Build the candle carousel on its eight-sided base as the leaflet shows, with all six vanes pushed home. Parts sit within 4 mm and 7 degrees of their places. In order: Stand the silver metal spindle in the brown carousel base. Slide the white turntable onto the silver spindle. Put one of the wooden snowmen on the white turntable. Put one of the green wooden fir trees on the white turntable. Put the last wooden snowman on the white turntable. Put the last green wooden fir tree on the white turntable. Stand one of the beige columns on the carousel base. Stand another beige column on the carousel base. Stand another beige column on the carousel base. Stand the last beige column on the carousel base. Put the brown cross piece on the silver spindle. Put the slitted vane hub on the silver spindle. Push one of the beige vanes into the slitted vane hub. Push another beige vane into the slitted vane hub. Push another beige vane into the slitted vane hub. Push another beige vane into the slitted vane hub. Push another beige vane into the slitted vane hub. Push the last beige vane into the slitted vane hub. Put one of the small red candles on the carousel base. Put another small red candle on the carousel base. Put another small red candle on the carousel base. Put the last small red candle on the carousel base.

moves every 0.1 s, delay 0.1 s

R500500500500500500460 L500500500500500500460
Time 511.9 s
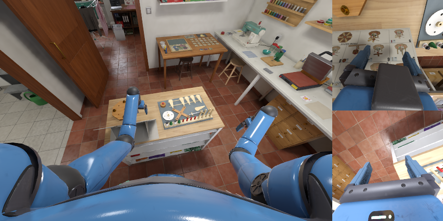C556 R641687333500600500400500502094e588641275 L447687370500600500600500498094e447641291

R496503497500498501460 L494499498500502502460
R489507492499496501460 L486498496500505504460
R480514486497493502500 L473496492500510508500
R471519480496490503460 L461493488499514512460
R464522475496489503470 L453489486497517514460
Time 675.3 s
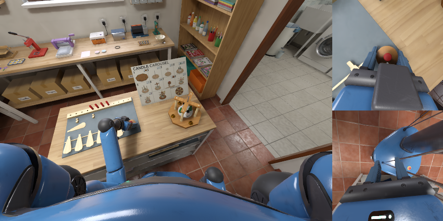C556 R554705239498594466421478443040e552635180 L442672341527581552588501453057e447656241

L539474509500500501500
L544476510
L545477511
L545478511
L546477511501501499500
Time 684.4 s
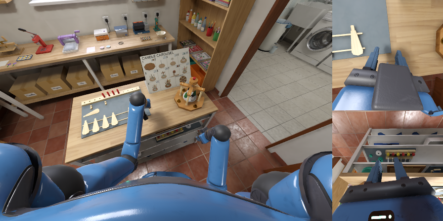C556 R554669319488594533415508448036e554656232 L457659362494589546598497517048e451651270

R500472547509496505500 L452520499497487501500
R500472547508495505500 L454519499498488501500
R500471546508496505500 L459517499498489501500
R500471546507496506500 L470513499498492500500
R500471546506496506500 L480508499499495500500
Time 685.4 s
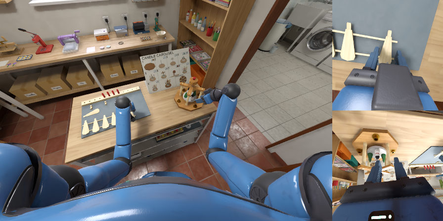C556 R553637370463579549423503437036e563644283 L432670361483591539592500539048e445652267

R496470544503497504500
R494470544502498503500
R492472543502498503500
R491474541
R490477537501500501500
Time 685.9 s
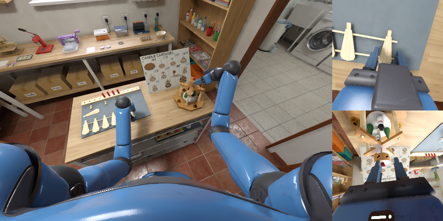C556 R549620396456575549426500433036e565627304 L432670361483591539592500539048e445652267

R491483527501500501500
R493490517
R496496508 L500499500
R498498503
hold
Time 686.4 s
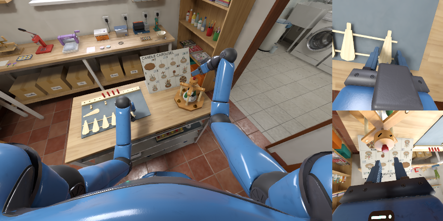C556 R546616403455574550426500433036e564620311 L432670361483591539592500539048e445652267

hold
R500500500
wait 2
R500504500 L499508499
R500510500 L499516498500499500500
R500515500 L499519498
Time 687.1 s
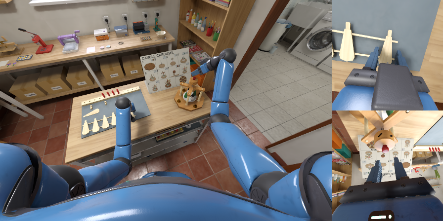C556 R546618404455574550426500433036e564621310 L432673361483591539592500540048e445653265

R500516500 L500517500
R500514500501500500500 L500510500
R500511500
hold
R500501500
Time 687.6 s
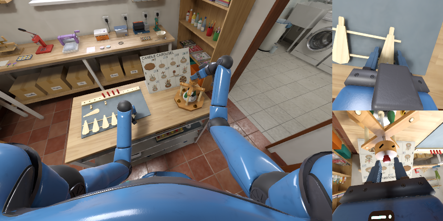C556 R546624404455574550426501433036e563624307 L432678361483591539592500540048e445653264

R500500500500500500464 L500500500500500500460
L500500500500500500460
L500499500500500500460
hold
hold
L500500499500500500490
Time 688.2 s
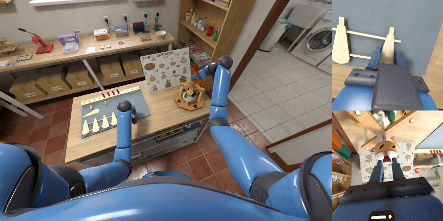C556 R546625404455574550426501433019e563624307 L432678361483591539592500540039e445653264

L500500499500500500490
L500500500500500500490
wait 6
R501499500
hold
hold
hold
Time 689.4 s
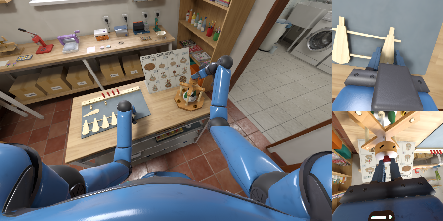C556 R546625404455574550426501433018e563624307 L432678361483591539592500540039e445653264

R499499500 L503493500500501499500
R499499500500499500500 L507485500500502498500
R499499500 L519480502500504495500
L532478503501505493500
L543478504501506492500
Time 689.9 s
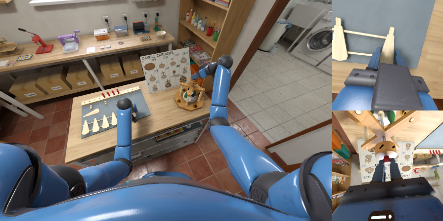C556 R546624404455574550426501432018e563624308 L440670362491591540593494535039e446652267

L549479505501507492500
L550481506501508492500
R500500500 L550482505501508491500
L551482505501507491500
L551483505501507492500
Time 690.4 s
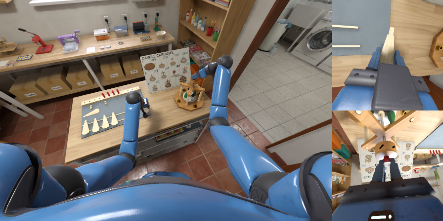C556 R546625404455574550426501432018e563624308 L468660365511590542595479522039e452650274

L551483505502507492500
L551484505502506492500
L550484505501506493500
L550483505501507493500
L550483505501507492500
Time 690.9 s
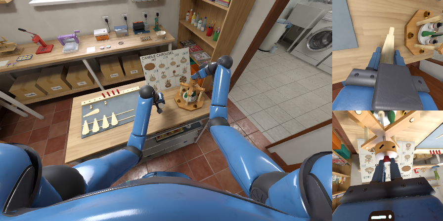C556 R546625404455574550426501432018e563624308 L496651368528587542593466510039e459646281

L551483505501506492500
L551482505501506492500
L550481505501506493500
L549481505501507493500
L548480505501507492500
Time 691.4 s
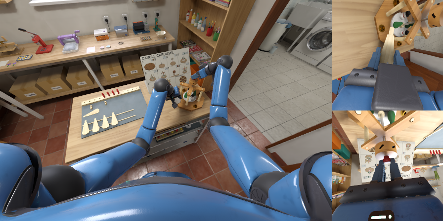C556 R546625404455574550426501432018e563624308 L526640371546580538587452497039e470639289

L545480505501506492500
L541481504500505493500
L530486503500504495500
L517491502501502497500
L508495500501501498500
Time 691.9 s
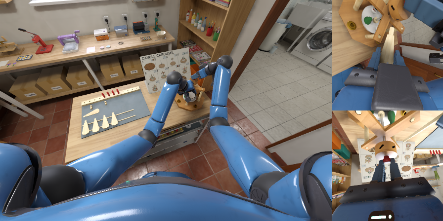C556 R546625404455574550426501432018e563624308 L542633373555576535582444491039e477632295

L504497499
hold
hold
hold
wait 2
L499499503500501500500
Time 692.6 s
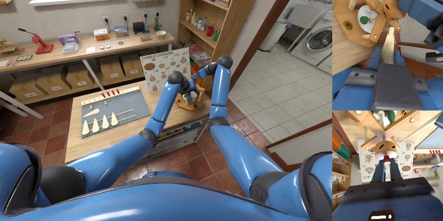C556 R546625404455574550426501432018e563624308 L544632373556575535582443490039e477632295

L499499507
L500499508
L501500506
L501500506500500501500
L500499506
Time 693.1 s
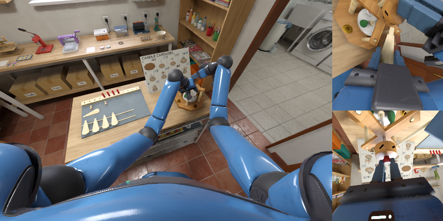C556 R546625404455574550426501432018e563624308 L544632377556575534582444489039e478629297

L500499506
L501500505
L501500504
hold
hold
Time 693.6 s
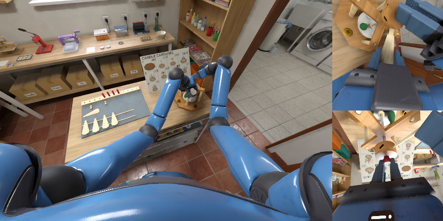C556 R546625404455574550426501432018e563624308 L544632379556576534582444490039e478628299

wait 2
L500500503502500500500
L501501505503499501500
L501501505
L501500505
L500500504
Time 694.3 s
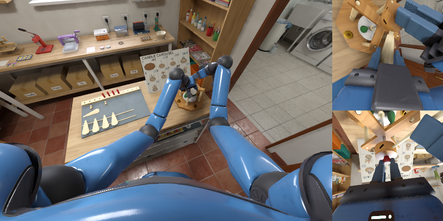C556 R546625404455574550426501432018e563624308 L545632382555575536583445489039e479627299

L500500502
L500500501
L500500501
hold
hold
R500499499500500500518 L500500500500500500510
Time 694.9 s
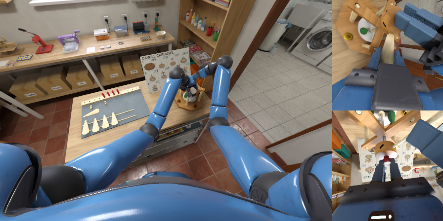C556 R546625404455574551426501433018e563624308 L545633383555575536583445488039e479627300

L500500500500500500509
hold
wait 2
L500499500
hold
hold
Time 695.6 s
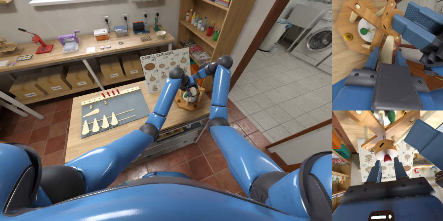C556 R546624404455574550426501432036e563624308 L545633383555575536583445489048e479627300

hold
hold
R500499500500504500500 L494492496
R501499500501509500500 L487485492500499500500
R501500499501515501500 L477487491500497502500
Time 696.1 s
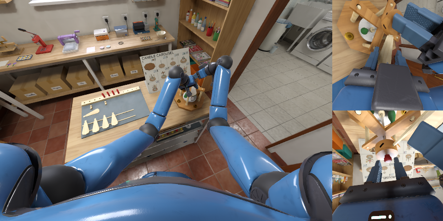C556 R546624404458573554422501438036e562625306 L542629381555575537583445489048e478627299

R501500499501520501500 L468493490500494504500
R501499500502523500500 L458501489501492506500
R502499500502525500500 L450510488501492508500
R502499500502526501500 L447515488500492509500
R502499500502525501500 L446517488500491510500
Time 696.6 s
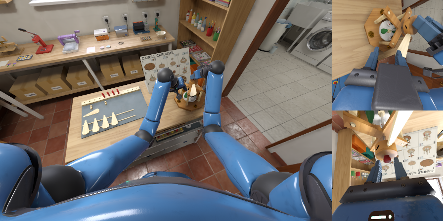C556 R547624404484571569403501477036e555632301 L519631375540580544589455500048e470636293

R502500499502524500500 L446518488501492510500
R502499499502522500500 L447518488501493510500
R501499499501516500500 L447518489500493510500
R501499499501510500500 L446519489499493510500
R501500500500505500500 L447519489499493509500
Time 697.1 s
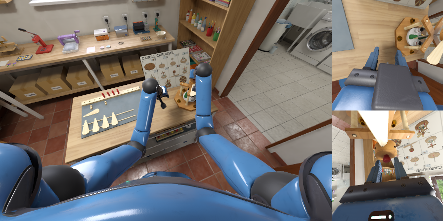C556 R548624404509569572401500511036e549633299 L489641368519585549595472513048e460645283

L447519488499493508500
R500500500500500500500 L447518488499494508500
L447517488499494508500
L447517488498494507500
L447516489498495506500
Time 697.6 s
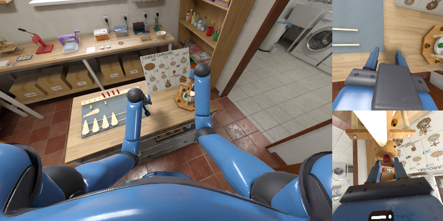C556 R548624404510569572401500513036e549633299 L460651362501588548596485525048e451650273

L448516489498495505500
L448516488498495505500
L448516488497495504500
L448516488497496504500
L448516489498496504500
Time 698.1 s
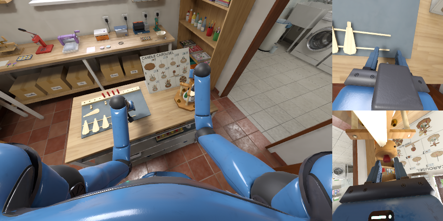C556 R548624404509569572401500513036e549633299 L428661355489590543594495534048e444653264

L449516489498496503500
L452516489497496502500
L456515490497497502500
L467511493498498502500
L480507496
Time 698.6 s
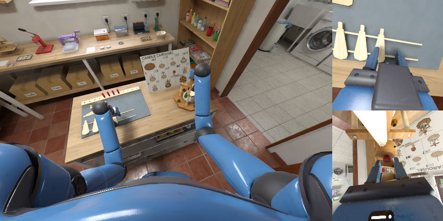C556 R548624404509569572401500513036e549633299 L407668350485591539592499538048e439654261

L490503498500499501500
L496501499
L499500499
hold
hold
hold
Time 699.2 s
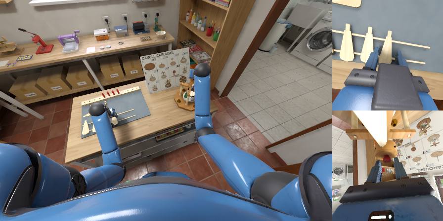C556 R548624404509569572401500513036e549633299 L404669349484591539592500539048e439654261

hold
hold
hold
L500499501
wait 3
L500505499
L500510499
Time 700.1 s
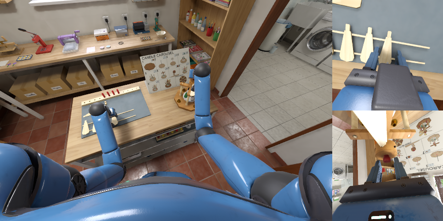C556 R548624404509569572401500513036e549633299 L404669349484591539592500539048e439654260

L500514499500499500500
L501515499
L501513500
L500510500
hold
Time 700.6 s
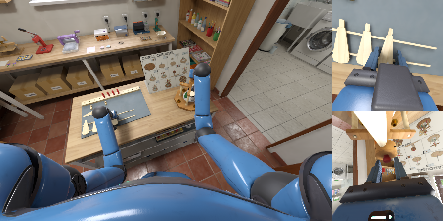C556 R548624404509569572401500513036e549633299 L404677349483591538592500540048e440654257

L500501499
R500499499500500500464 L500500500500500500460
L500500500500500500460
L500499500500500500460
R500500500 L500500500500500500460
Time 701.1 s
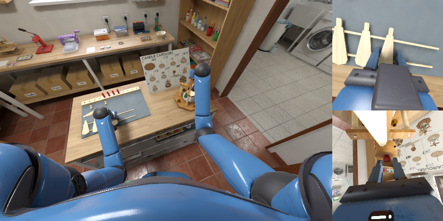C556 R548624404509569572401500513019e549633299 L404678349483591538592500540039e440654257

L500500500500500500490
L500500499500500500490
L500500500500500500490
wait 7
R500501500
hold
hold
R500501501499496500500 L503492500500501499500
R500501501499491500500 L508485501501502498500
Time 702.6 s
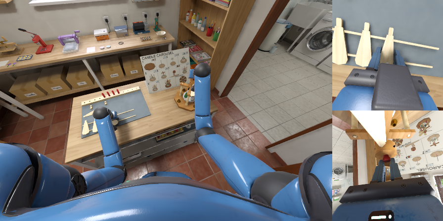C556 R548624404509569572401500512018e549633300 L404677349484591538592500540038e440654258

R500501501499486500500 L521481504501503496500
R499501500499481500500 L535480506500505495500
R498501500499478500500 L545480507500506494500
R498501501498476500500 L550483508501506493500
R498501501498475500500 L552485509501506492500
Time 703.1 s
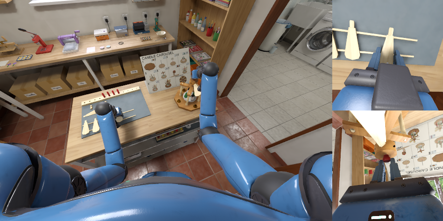C556 R547624404486571569402501480018e556632301 L421667352494591541594491532038e442654262

R498501500498475500500 L553486509501507492500
R498501500498475500500 L553486509501507492500
R499502500499475500500 L553486509501506493500
R499501500499477500500 L553486510501506493500
R499501499498480500500 L553487510501506493500
